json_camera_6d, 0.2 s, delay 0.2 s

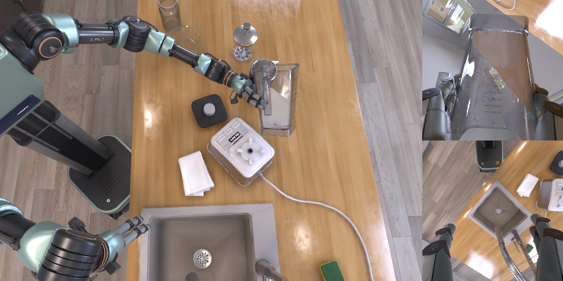R -207 242 654, -1 29 96, 68 -70 22, 126, tips 0 -75 146, 12 74 147, -12 74 147. L 205 -147 1048, 82 51 -28, 49 -36 79, 114, tips 0 71 145, 12 -58 148, -12 -62 149. Camera 1426, 0 -29 -96
{"right": {"position": [-0.207, 0.242, 0.654], "rotation": [-0.735, -0.649, 0.196, 0.678, -0.701, 0.220], "gripper": 0.126, "thumb": [0.000, -0.075, 0.146], "index": [0.012, 0.074, 0.147], "middle": [-0.012, 0.074, 0.147]}, "left": {"position": [0.205, -0.147, 1.048], "rotation": [-0.303, 0.784, 0.541, 0.490, -0.358, 0.795], "gripper": 0.114, "thumb": [0.000, 0.071, 0.145], "index": [0.012, -0.058, 0.148], "middle": [-0.012, -0.062, 0.149]}}

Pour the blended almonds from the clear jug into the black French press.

{"right": {"position": [-0.208, 0.242, 0.653], "rotation": [-0.735, -0.649, 0.197, 0.678, -0.702, 0.219], "gripper": 0.126, "thumb": [0.000, -0.075, 0.146], "index": [0.012, 0.074, 0.147], "middle": [-0.012, 0.074, 0.147]}, "left": {"position": [0.230, -0.161, 1.081], "rotation": [-0.292, 0.856, 0.427, 0.338, -0.325, 0.883], "gripper": 0.099, "thumb": [0.000, 0.036, 0.150], "index": [0.012, -0.023, 0.147], "middle": [-0.012, -0.042, 0.152]}}
